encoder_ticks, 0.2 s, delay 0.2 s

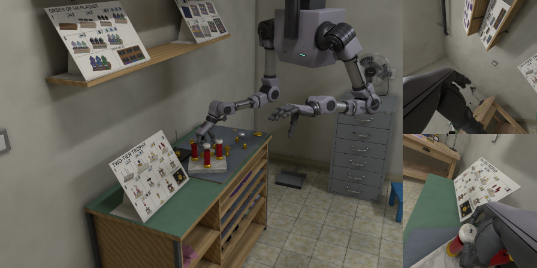R joints -7 -1 97 6 -53 3, 445 -244 150, 0 14 -99, 100 -5 -1, 22, tips 16 21 108, 23 71 109, 5 44 63, -12 43 56, -28 40 51. L joints -30 12 136 0 -20 0, 420 286 427, 76 4 -65, -65 20 -73, 96, tips 15 12 123, 26 -105 124, 5 -106 125, -16 -106 122, -40 -102 103. Torso joints 681. Base. Camera 1396 1292 975, -48 -79 -38, -85 53 -4
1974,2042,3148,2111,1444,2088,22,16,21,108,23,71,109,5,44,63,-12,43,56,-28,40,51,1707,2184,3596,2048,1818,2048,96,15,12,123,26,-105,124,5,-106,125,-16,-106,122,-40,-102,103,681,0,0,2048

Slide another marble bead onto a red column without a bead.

1977,2042,3109,2113,1484,2082,7,18,31,105,22,62,106,5,45,63,-12,42,57,-28,40,50,1707,2184,3596,2048,1818,2048,96,15,12,123,26,-105,124,5,-106,125,-16,-106,122,-40,-102,103,681,0,0,2048
